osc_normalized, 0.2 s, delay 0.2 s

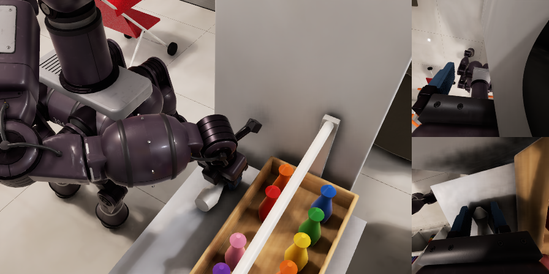R 671 -192 20, 1 25 -97, 100 -6 0, 40. L 523 86 297, 0 0 -100, 0 -100 0, 94. Camera 927 -657 731, -37 56 -74, 84 54 -1

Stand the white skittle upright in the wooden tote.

[0.000, 0.000, 0.000, 0.000, 0.000, 0.000, 0.27, 0.000, 0.000, 0.000, 0.000, 0.000, 0.000, -1.00]
